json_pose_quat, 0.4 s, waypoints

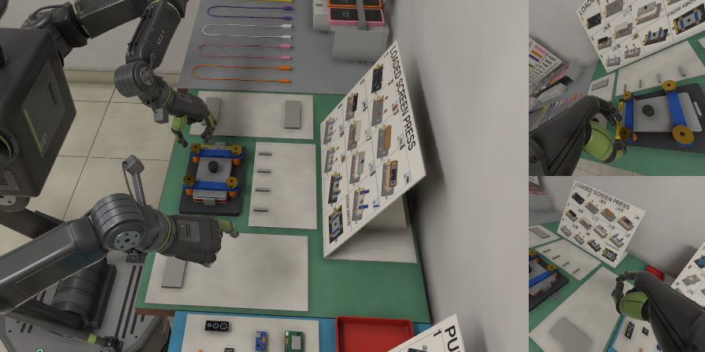R 467 -298 154, -6 32 -95, 98 19 0, 0, tips 32 78 94, 29 110 121, 5 40 64, -10 37 59, -22 37 54. L 400 53 81, 0 1 -100, -88 -48 0, 35, tips 15 -22 124, 24 -72 125, 6 -72 126, -10 -40 66, -21 -39 60. Base. Camera 607 -860 934, -3 69 -73, 100 6 1
{"right": {"position": [0.467, -0.298, 0.154], "rotation": [0.127, -0.626, -0.762, -0.106], "gripper": 0.000, "thumb": [0.032, 0.078, 0.094], "index": [0.029, 0.110, 0.121], "middle": [0.005, 0.040, 0.064], "ring": [-0.010, 0.037, 0.059], "little": [-0.022, 0.037, 0.054]}, "left": {"position": [0.400, 0.053, 0.081], "rotation": [0.003, -0.860, 0.510, 0.003], "gripper": 0.035, "thumb": [0.015, -0.022, 0.124], "index": [0.024, -0.072, 0.125], "middle": [0.006, -0.072, 0.126], "ring": [-0.010, -0.040, 0.066], "little": [-0.021, -0.039, 0.060]}, "base": [0.000, 0.000, 0.000]}

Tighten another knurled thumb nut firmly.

{"right": {"thumb": [0.033, 0.078, 0.094], "index": [0.029, 0.109, 0.121]}, "left": {"position": [0.399, 0.053, 0.065], "gripper": 0.036, "thumb": [0.015, -0.021, 0.124]}}
